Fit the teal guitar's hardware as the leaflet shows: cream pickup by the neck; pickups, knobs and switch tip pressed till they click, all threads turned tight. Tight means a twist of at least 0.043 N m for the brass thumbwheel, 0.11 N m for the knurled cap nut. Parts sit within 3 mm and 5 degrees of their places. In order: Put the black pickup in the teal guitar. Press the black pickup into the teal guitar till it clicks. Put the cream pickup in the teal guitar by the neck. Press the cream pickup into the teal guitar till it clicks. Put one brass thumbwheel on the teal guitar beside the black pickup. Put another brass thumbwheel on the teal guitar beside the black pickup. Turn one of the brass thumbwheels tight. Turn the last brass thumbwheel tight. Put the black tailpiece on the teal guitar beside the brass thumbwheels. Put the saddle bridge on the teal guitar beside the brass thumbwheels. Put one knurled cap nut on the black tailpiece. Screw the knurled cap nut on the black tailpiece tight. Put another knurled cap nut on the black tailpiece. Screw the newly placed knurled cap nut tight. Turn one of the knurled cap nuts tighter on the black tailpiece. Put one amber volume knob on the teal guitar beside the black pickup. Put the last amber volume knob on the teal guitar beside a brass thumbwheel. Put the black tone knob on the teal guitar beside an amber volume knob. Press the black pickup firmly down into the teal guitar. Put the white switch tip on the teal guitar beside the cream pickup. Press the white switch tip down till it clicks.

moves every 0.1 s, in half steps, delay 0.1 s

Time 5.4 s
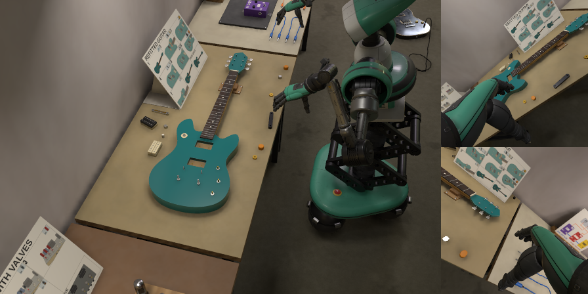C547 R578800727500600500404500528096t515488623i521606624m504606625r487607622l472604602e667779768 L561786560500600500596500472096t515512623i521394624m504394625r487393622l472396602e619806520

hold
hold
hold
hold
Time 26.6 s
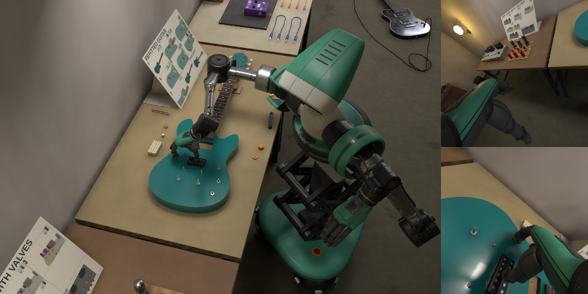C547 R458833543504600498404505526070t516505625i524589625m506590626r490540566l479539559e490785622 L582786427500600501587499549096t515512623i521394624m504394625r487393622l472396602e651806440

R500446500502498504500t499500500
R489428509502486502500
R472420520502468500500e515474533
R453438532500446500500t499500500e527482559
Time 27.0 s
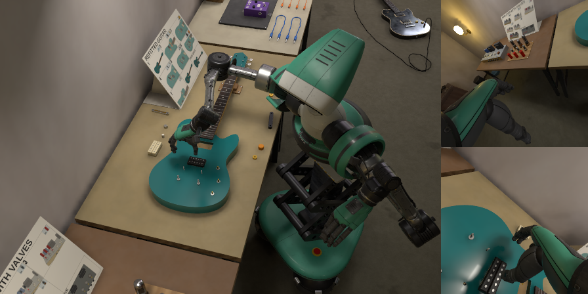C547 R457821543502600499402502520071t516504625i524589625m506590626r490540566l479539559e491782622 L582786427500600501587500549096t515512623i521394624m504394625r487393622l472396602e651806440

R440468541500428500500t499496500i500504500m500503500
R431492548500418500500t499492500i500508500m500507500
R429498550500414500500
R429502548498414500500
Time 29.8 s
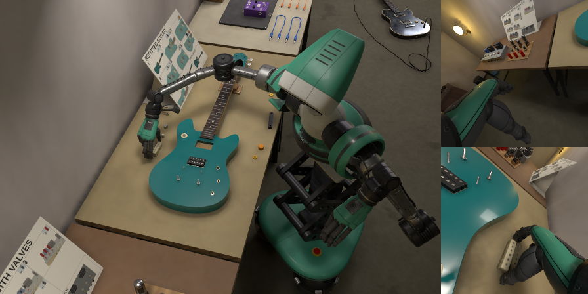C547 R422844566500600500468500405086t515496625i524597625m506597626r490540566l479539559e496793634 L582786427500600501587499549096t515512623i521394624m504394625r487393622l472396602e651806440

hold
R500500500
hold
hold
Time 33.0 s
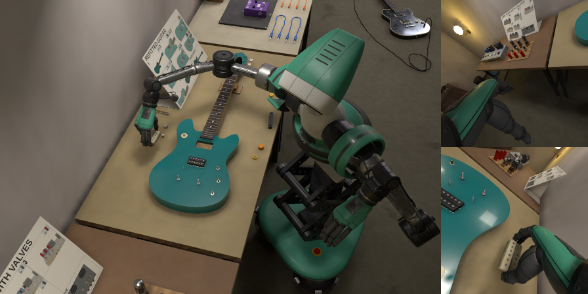C547 R423822563500600499469499405065t515502624i524582626m507582626r490541557l479541551e495787633 L582786427500600501587500549096t515512623i521394624m504394625r487393622l472396602e651806440

R550446416500506500500
R559476399500508500500e490486479
R562490391500508500500e487486471
R562496393500508500500e485488467
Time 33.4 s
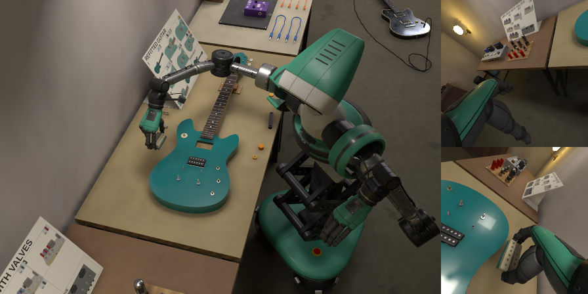C547 R433815544500600500464500407065t515502624i524582626m507582626r490542556l478541551e494783629 L582786427500600501587499549096t515512623i521394624m504394625r487393622l472396602e651806440

R562498395500506500500e483490460
R555500406500506500500
R543496426
R533500447498504500500
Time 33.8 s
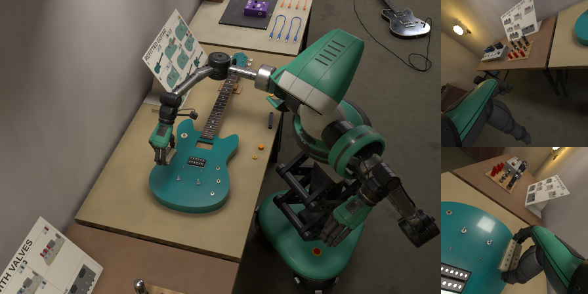C547 R444815525500600500461500408065t515502624i524582626m507582626r490542556l478541551e490782621 L582786427500600501587499549096t515512623i521394624m504394625r487393622l472396602e651806440

R523498462
R514500475
R507498489
hold
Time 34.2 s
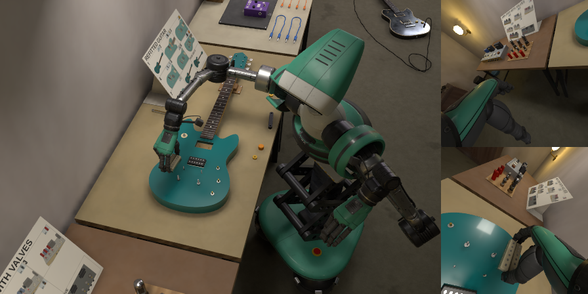C547 R447815520500600500460500409065t515502624i524582626m507582626r490542556l478541551e489782618 L582786427500600501587499549096t515512623i521394624m504394625r487393622l472396602e651806440

hold
Rt502519500m499491498r500501499
hold
R500500500 B500502496
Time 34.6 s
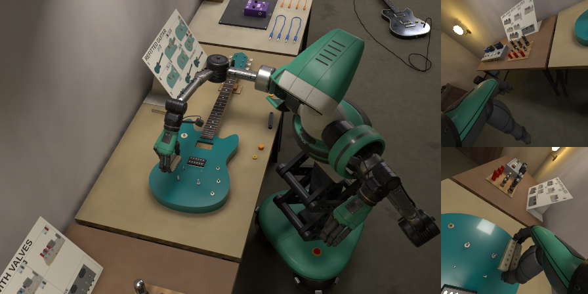C547 R448815520500600500460500409065t515502624i524582626m506582626r490542556l478541551e489782618 L582786427500600501587499549096t515512623i521394624m504394625r487393622l472396602e651806440

B500506489
B500512480
B500517472
B501521464
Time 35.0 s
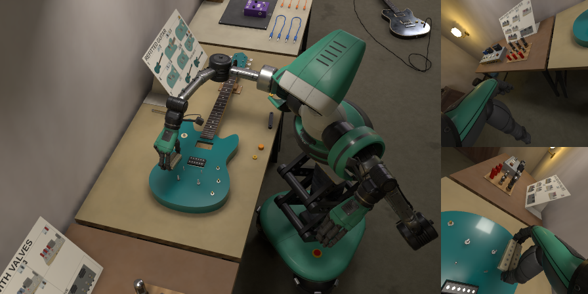C547 R448815524500600499455500411065t516502625i523582626m506582625r490543556l478541551e494782620 L577786425500600500589500545096t515512623i521394624m504394625r487393622l472396602e647806435

Rt500520500m500491498 B501525456
B501530448
R500498500502502500500 B501534441
B502537435
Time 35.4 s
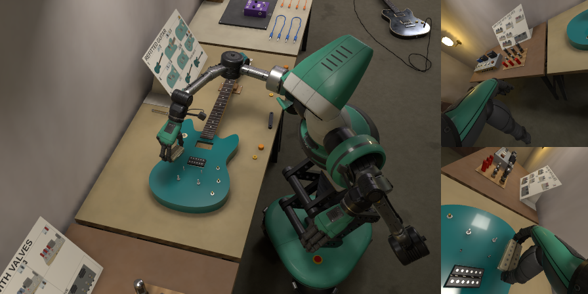C547 R449815534500600499445500417065t516502625i523582626m506582625r490543556l478541551e504782623 L566786421500600500594499534096t515512623i521394624m504394625r487393622l472396602e638806424

B502541429
B502544424
R500500500 B503546419
Rt499520499 B503548416
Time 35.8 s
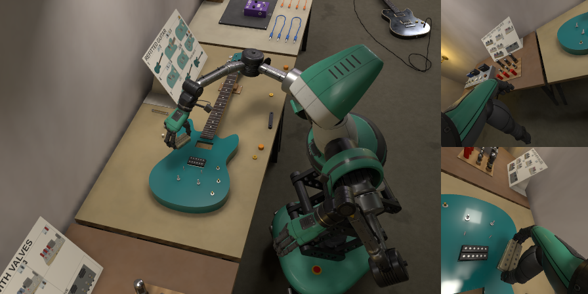C547 R455815553500600500427500432065t515502625i523582626m506582625r490543556l478541551e531782627 L543786415500600500599500512096t515512623i521394624m504394625r487393622l472396602e611806401

B503550413
B503551411
B504552410
B504552409
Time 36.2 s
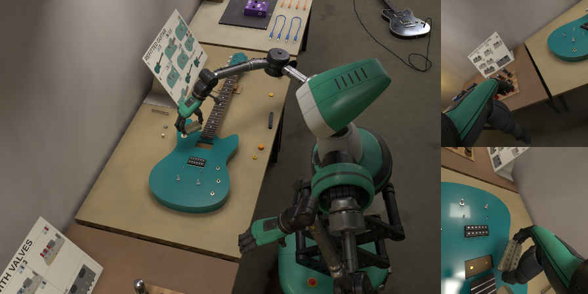C547 R464815569500600500414500449065t514502624i523582626m506582625r490543556l478541551e551782626 L521786416501600500600500490096t515512623i521394624m504394625r487393622l472396602e589806389

B504552410
B504551411
B503550414
B503547417
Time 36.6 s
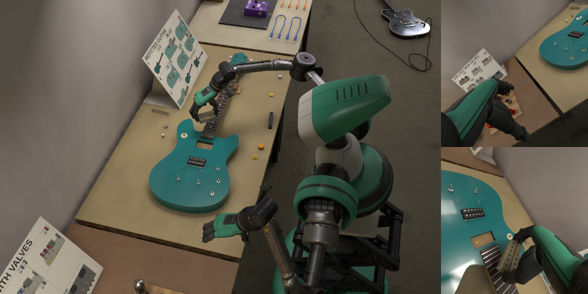C547 R481815586500600500403500475065t514502624i523582626m506582625r490543556l478541551e583782615 L493786423501600500593499463096t515512623i521394624m504394625r487393622l472396602e546806378

Rt501519500i500491499 B503545421
B503543425
B502540430
B501537436
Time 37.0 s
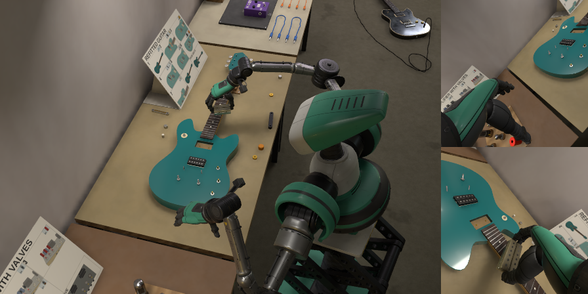C547 R494815595500600500400500494065t514502624i524582626m506582625r490543556l478541551e598782606 L476786433501600500584499446096t515512623i521394624m504394625r487393622l472396602e523806378

B501533443
B501529450
B501524458
B500520466
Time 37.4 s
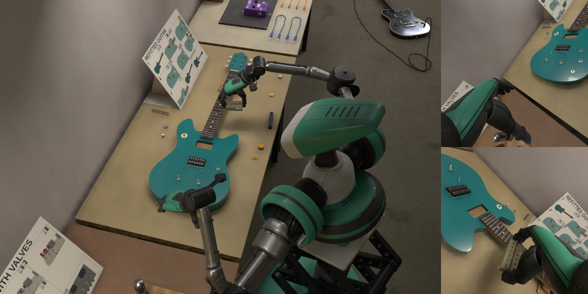C547 R507815600500600500400500509065t514502624i524582626m506582625r490543556l478541551e612782594 L463786442501600500575499434096t515512623i521394624m504394625r487393622l472396602e500806382

Rt502520500 B500515474
B500510482
B500505491
hold
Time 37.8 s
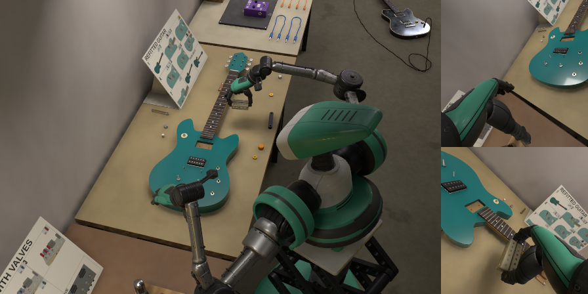C547 R512815602500600500401500516065t515502624i524582626m506582625r490543556l478541551e618782587 L458786447501600500571499429096t515512623i521394624m504394625r487393622l472396602e489806385

hold
hold
hold
R485498485
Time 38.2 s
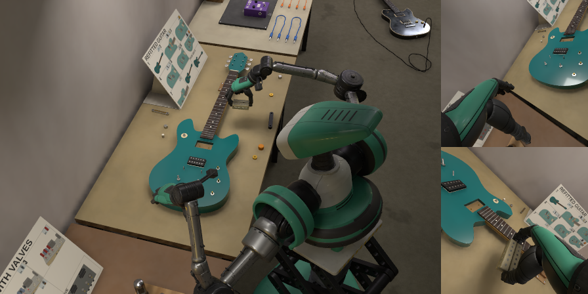C547 R513815602500600500401500516065t515502624i524582626m506582625r490543556l478541551e618782587 L458786448501600500570499429096t515512623i521394624m504394625r487393622l472396602e489806385

R469498469500502500500
R448498447500504500500
R436498434500506500500
R425498423502506500500e433482490
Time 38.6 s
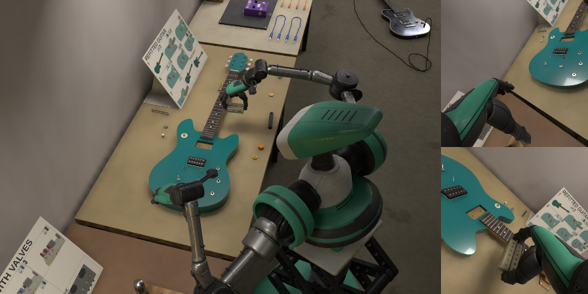C547 R503815593501600500402501518065t515502624i524582626m506582625r490543556l478541551e610781587 L458786448501600500570499429096t515512623i521394624m504394625r487393622l472396602e489806385

R419498418502506502500
R417496416502506502500
R419500416500506502500
R419506418500508502500e416488468
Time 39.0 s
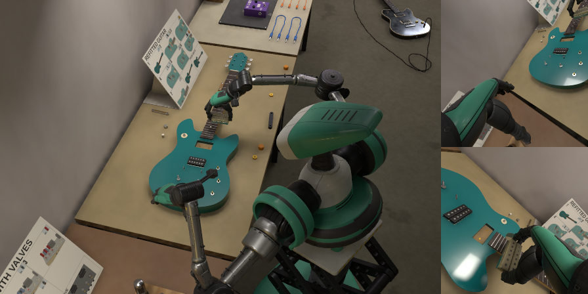C547 R489815579500600500402500522065t515502624i524582626m506582625r490543556l478541551e598778584 L458786448501600500570499429096t515512623i521394624m504394625r487393622l472396602e489806385

R425516423e419490465
R443536441502504500500
R465552463
R485552485500502502500
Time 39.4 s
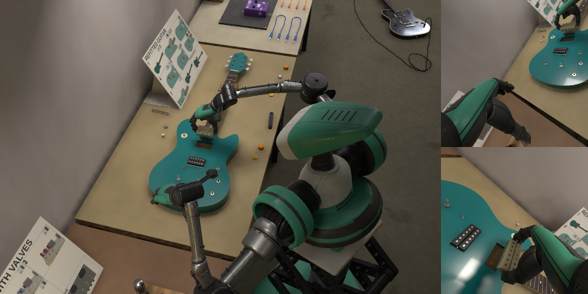C547 R475822564501600500403501525065t515502624i524582626m506582625r490543556l478541551e581778577 L458786447501600500570499429096t515512623i521394624m504394625r487393622l472396602e489806385

R496538496
R500520500
hold
R500500500
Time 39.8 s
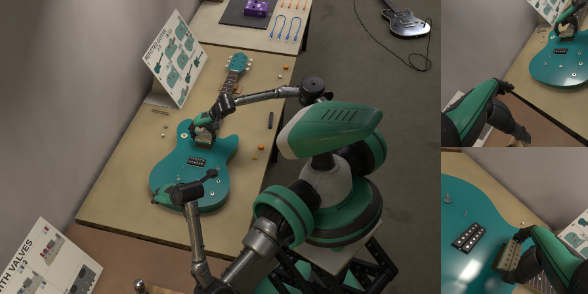C547 R474827564500600500403500526065t515502624i524582626m506582625r490543556l478541551e580781577 L458786448501600500570499429096t515512623i521394624m504394625r487393622l472396602e489806385

R502500500
hold
hold
hold
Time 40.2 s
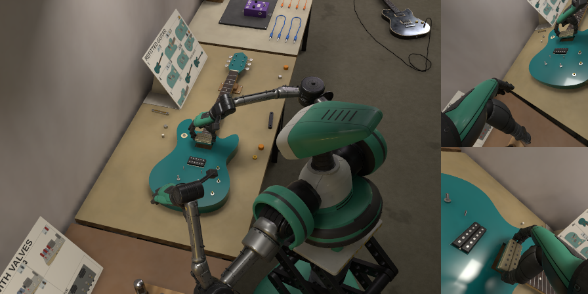C547 R474828564500600500403500526065t515502624i524582626m506582625r490543556l478541551e581781577 L458786448501600500570499429096t515512623i521394624m504394625r487393622l472396602e489806385

hold
hold
hold
R502496500
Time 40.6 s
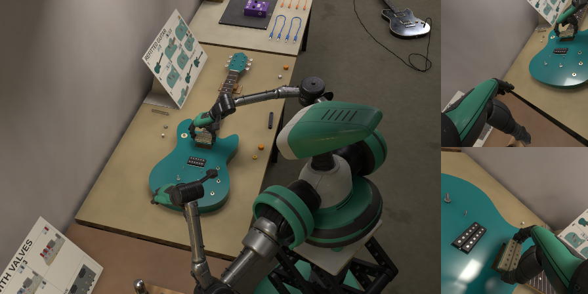C547 R474828564500600500403500526065t515502624i524582626m506582625r490543556l478541551e581781577 L458786448501600500570499429096t515512623i521394624m504394625r487393622l472396602e489806385

hold
hold
hold
R498504498498500498500
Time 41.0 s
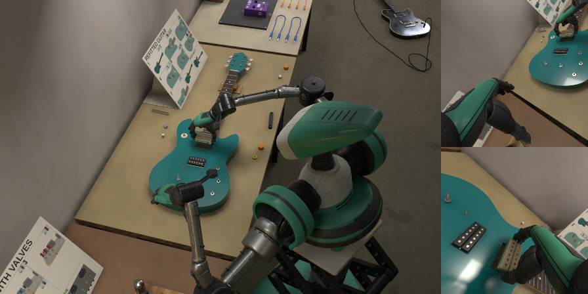C547 R474827564500600500403500526065t515502624i524582626m506582625r490543556l478541551e581781578 L458786448501600500570499429096t515512623i521394624m504394625r487393622l472396602e489806385

R498508498498502496500
R496514498498502496500
R498516498498502498500
R498516498
